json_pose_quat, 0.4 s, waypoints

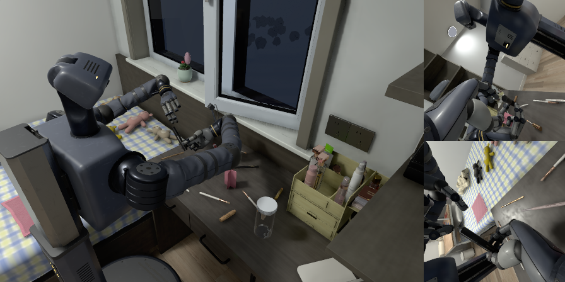R 457 34 157, -99 14 0, 9 67 -74, 12, tips 15 31 125, 24 58 125, 6 58 125, -10 43 56, -22 42 51. L 489 113 236, -7 -66 -75, 68 52 -52, 34, tips 15 -22 124, 24 -71 125, 6 -72 126, -10 -41 65, -21 -40 59. Base. Camera -239 -703 880, 63 52 -57, 64 -77 0
{"right": {"position": [0.457, 0.034, 0.157], "rotation": [0.666, -0.329, -0.625, 0.238], "gripper": 0.012, "thumb": [0.015, 0.031, 0.125], "index": [0.024, 0.058, 0.125], "middle": [0.006, 0.058, 0.125], "ring": [-0.010, 0.043, 0.056], "little": [-0.022, 0.042, 0.051]}, "left": {"position": [0.489, 0.113, 0.236], "rotation": [0.099, 0.355, 0.865, -0.341], "gripper": 0.034, "thumb": [0.015, -0.022, 0.124], "index": [0.024, -0.071, 0.125], "middle": [0.006, -0.072, 0.126], "ring": [-0.010, -0.041, 0.065], "little": [-0.021, -0.040, 0.059]}, "base": [0.000, 0.000, 0.000]}

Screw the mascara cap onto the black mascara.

{"right": {"position": [0.423, 0.049, 0.140], "rotation": [0.477, -0.479, -0.695, 0.245], "gripper": 0.000, "thumb": [0.018, 0.048, 0.119], "index": [0.022, 0.049, 0.122], "middle": [0.006, 0.052, 0.122]}, "left": {"position": [0.509, 0.144, 0.223], "rotation": [0.105, 0.167, 0.947, -0.252], "gripper": 0.035, "middle": [0.006, -0.072, 0.125], "ring": [-0.010, -0.040, 0.066]}}
